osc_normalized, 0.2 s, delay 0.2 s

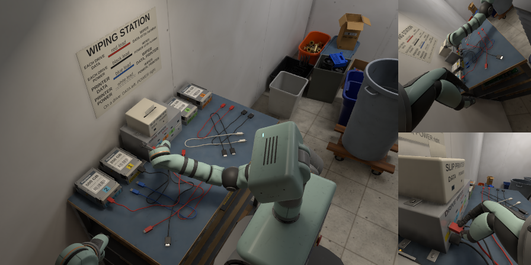R 624 -186 92, 66 -6 -75, -8 -100 0, 0, tips 3 30 103, 15 44 105, 6 37 55. L 416 310 233, 16 8 -98, -42 91 0, 7, tips 13 -25 105, 13 -54 105, 5 -37 62. Base. Camera -32 483 1132, 38 -58 -71, -84 -55 0

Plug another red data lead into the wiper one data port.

[-0.012, 0.001, -0.002, 0.004, -0.063, 0.018, 0.77, -0.004, -0.102, 0.020, -0.016, 0.116, 0.022, 0.000, 0.000, 0.020, 0.000, 0.000, 0.000, 0.000, 0.000, 0.000, 0.82, 0.000, 0.000, 0.000, 0.000, 0.000, 0.000, 0.000, 0.000, 0.000, 0.000, 0.000, 0.000]
